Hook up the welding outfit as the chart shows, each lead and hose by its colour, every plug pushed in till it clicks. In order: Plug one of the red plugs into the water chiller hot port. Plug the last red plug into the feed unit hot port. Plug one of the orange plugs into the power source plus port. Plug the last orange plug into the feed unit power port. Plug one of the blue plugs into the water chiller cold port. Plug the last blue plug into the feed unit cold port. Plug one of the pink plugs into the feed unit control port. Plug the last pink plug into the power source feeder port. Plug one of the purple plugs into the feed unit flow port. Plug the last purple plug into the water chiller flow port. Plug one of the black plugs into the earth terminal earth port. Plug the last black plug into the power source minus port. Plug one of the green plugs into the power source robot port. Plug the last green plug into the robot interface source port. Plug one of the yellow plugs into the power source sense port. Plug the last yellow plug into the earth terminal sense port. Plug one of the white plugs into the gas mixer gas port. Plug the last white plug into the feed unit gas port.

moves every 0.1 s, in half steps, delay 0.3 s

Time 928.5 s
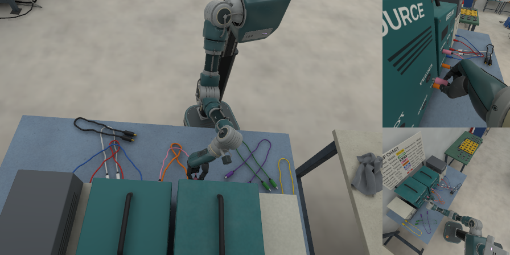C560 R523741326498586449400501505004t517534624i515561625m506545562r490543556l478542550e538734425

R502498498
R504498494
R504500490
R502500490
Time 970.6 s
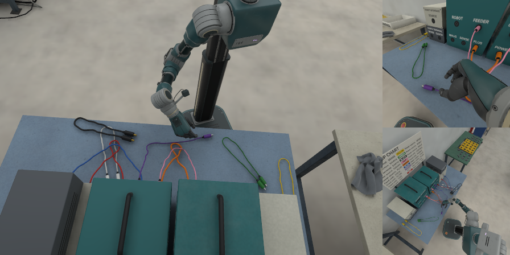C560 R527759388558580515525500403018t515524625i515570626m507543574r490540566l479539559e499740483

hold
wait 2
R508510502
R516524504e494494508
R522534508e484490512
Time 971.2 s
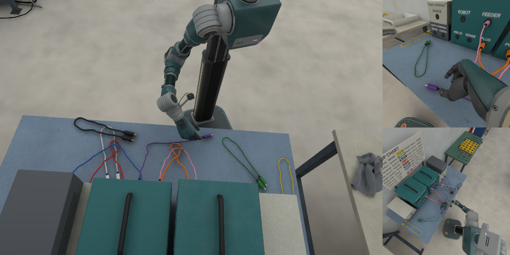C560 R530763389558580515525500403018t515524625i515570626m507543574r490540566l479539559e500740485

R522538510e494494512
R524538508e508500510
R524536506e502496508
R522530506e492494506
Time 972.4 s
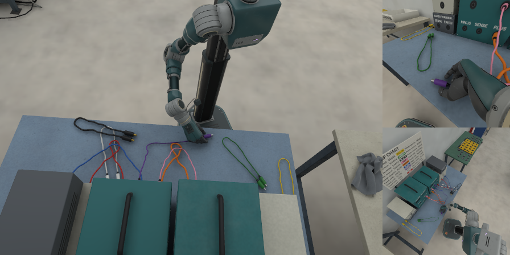C560 R539777392558580515525500403017t516525625i515570626m507543574r490540566l479539559e498738489

Rt498506500i500494500
Rt498505500i500494500
R502506502t498505500i500493500
Rt498506499i501492499
Rt498507499i501492499
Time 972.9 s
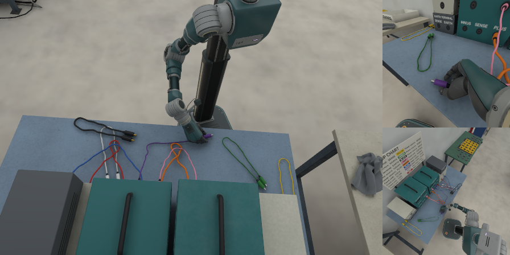C560 R539777392558580515525499403011t517529625i515566626m507543574r490540566l479539559e499738489

Rt499507498i501492498
Rt500518493i503482493m500500498r500500498l500501498
Rt501529488i505471487m500500497r500500497l501500497
Rt501532486i505469485m500500497r500500497l501500497
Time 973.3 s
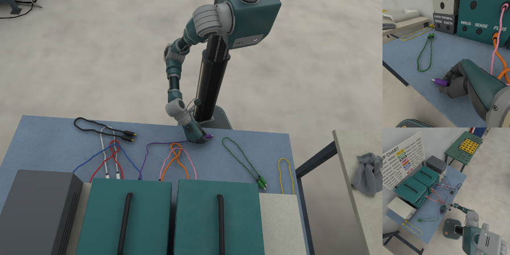C560 R539777392558580514525499403006t517532625i516561626m506543574r490540566l479539559e499738489

Rm500500497r500500497l501501498
Rt502531486m500500497r500500497l500500498
Rm500500497r500500497l500500498
hold
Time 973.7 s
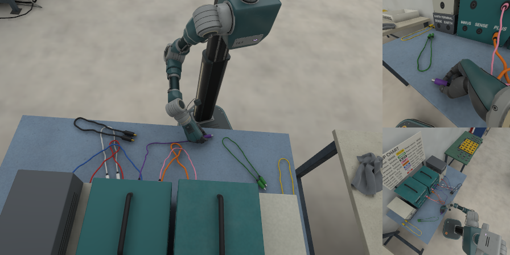C560 R539777392558580515525499403003t517533624i516560626m507543571r490540562l479539556e499738489

Rm500500497r500501497l500501498
R502504502
R502494502m500500497l500501498
R502480502m500500497r499501498
R502458500t502527488i505472487m500501498l500501499
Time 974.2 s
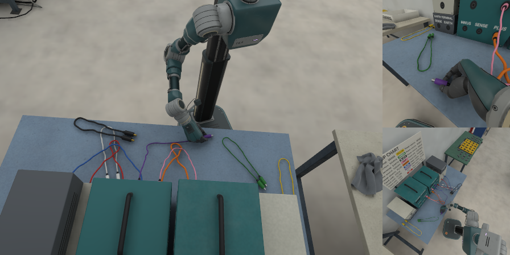C560 R539777392558580515525499403003t517534624i516560626m507543566r490541558l479540553e499738489

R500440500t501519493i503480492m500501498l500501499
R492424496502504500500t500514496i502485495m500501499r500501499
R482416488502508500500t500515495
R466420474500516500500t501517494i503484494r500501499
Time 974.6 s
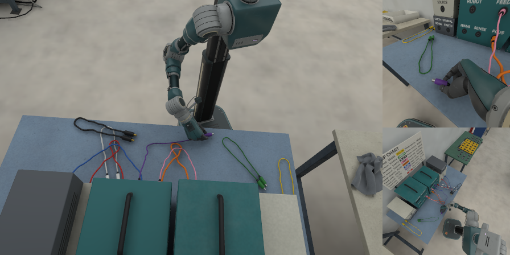C560 R539771392558580515525500403004t517534624i516560626m507544563r490542556l478541551e497737489

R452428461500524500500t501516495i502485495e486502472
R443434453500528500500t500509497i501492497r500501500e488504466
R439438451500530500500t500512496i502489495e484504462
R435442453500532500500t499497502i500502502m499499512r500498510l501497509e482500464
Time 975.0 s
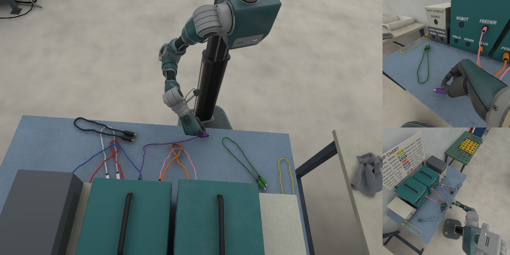C560 R532753387559580508514500401000t517541622i517552623m507545563r490543556l478542551e492736485

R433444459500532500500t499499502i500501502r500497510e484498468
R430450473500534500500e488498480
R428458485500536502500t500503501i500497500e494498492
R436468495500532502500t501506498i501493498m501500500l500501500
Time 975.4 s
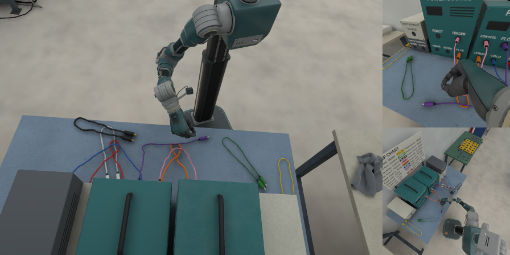C560 R518740376560580495491500400000t515540624i517554625m506543572r490540564l479539558e489737478

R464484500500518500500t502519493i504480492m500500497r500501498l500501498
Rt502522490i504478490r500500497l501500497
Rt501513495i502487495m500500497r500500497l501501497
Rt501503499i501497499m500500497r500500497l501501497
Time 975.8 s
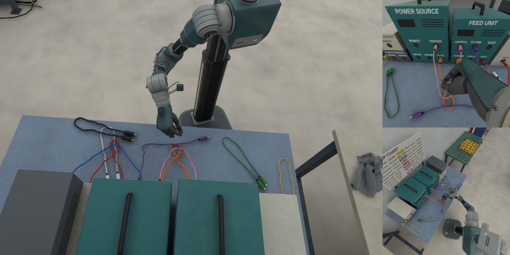C560 R505733374557580483470500404000t515542624i517551625m506544573r490540565l479539559e488736477

R502498502t501500499i501499500l500500499
Rt500492500i500507501m500500501r500500501l501500501
Rt500485500i499517501m500500504r500499503l500499504
R502500500t500483500i498518500m500500505r500499503
Rt500489500m500500503r500500502
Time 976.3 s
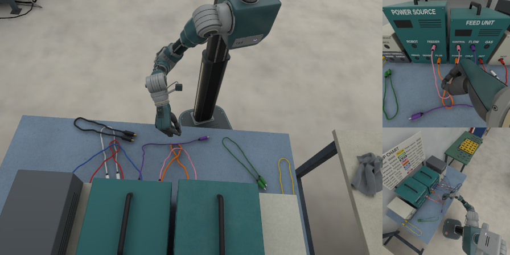C560 R505733374557580483470500404000t515540624i517553626m506544569r490540561l479540556e488736477

Ri499506499r500500502
Rr500501501
hold
hold
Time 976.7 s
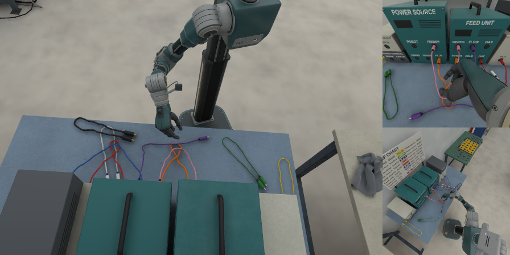C560 R505734374557580483470500404018t515524624i515570626m506544574r490540565l479539559e488736477

hold
R508510506500492500500i500499499
R514520510500482500500t500502500
R520528514500474500500t500504499i500495499
R524532516500470500500t500501500i499500500
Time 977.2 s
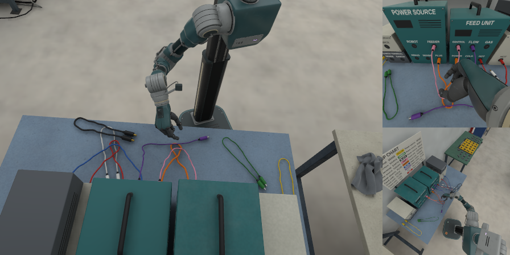C560 R505734374557580483471500404020t515523624i515571626m506544574r490540566l479539559e488736477

R526536516500468500500t500504499i500497499m500500499
R526536516498468500500t501512498i501490498m500500497r500500497l500500498
R526536516498466500500t500501500i500500501m500500501r500500501l500500501
R528536518500466500500t500504499i500496499m500500499r500500499l500500499
